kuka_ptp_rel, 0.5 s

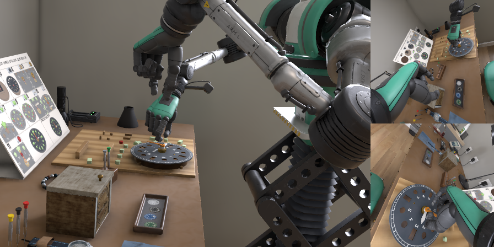R joints 56 62 -77 121 67 -44 -15, 391 -113 851, 8 -5 -100, 35 94 -2, 15, tips 17 25 107, 17 68 108, 6 43 74, -10 41 66, -22 39 59. L joints 26 58 -2 125 87 -89 -15, 401 231 1062, 0 0 -100, -57 82 0, 17, tips 15 -24 124, 15 -69 126, 7 -43 74, -10 -40 66, -21 -39 60. Torso joints 291. Base. Camera 386 1011 1206, -5 -97 -26, -99 3 10

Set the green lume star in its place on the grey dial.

R: PTP_REL {A1 2.17, A2 0.16, A3 1.93, A4 -13.24, A5 27.19, A6 -4.94, A7 -36.86}
R: GRIP(15.7)
L: PTP_REL {A1 0.17, A2 -0.08, A3 -0.19, A4 -0.12, A5 -0.08, A6 -0.04, A7 -0.01}
L: GRIP(17.6)
